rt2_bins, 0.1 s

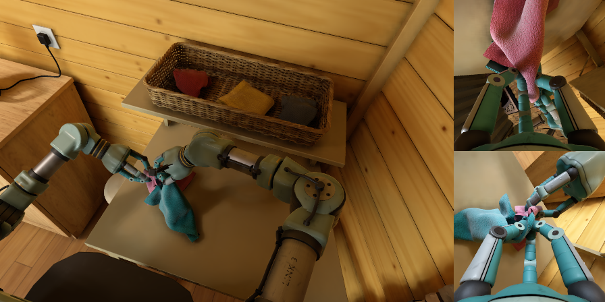R 503 100 182, 2 61 -79, 90 33 27, 0, tips 0 -9 148, 6 4 148, -4 5 148. L 507 149 132, 7 -84 -54, 99 2 10, 5, tips 0 6 147, 11 -7 147, 3 -12 143. Base. Camera 118 -174 874, 60 13 -79, 29 -95 7

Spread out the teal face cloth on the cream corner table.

0 128 128 128 128 121 138 152 128 128 128 128 128 128 128 128 128 128 128 128 128 128 128 166 128 128 128 128 128 128 128 128 128 128 128 128
